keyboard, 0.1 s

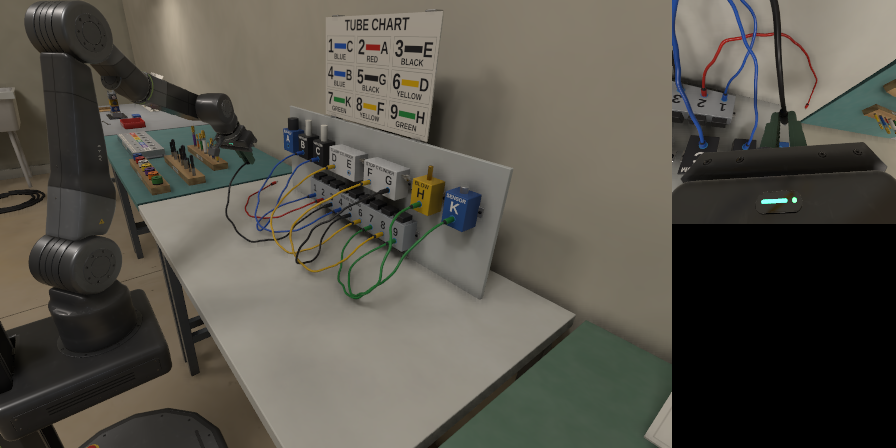R -277 356 1163, 21 80 56, -93 -1 36, 11. Base. Camera 1422, 1 45 89, 100 -1 0

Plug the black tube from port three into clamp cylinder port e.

> d19 r4 s12 e2 x11
